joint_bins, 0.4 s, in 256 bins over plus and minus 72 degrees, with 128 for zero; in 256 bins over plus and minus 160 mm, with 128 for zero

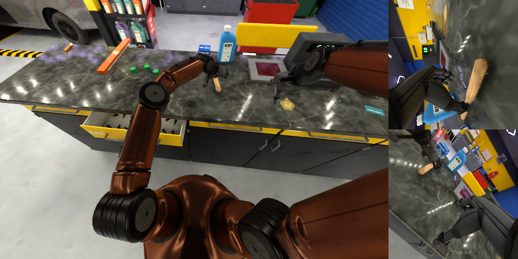R joints -35 8 -43 107 -14 28 -2, 494 -262 197, 0 0 -100, 100 0 0, 81, tips 13 -10 103, 18 89 104, 3 90 105, -11 90 102. L joints 2 73 47 47 -59 34 -58, 732 -53 82, 61 12 -79, -20 98 -1, 65, tips 13 0 104, 17 -78 105, 4 -78 105, -10 -79 102. Torso joints 223. Camera 50 8 564, 53 6 -84, 12 -99 0

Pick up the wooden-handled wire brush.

128 128 128 128 128 128 128 255 128 128 128 128 128 128 128 128 128 128 128 128 128 133 129 122 129 128 123 184 128 123 129 128 132 128 128 129 128 128 130 128 128
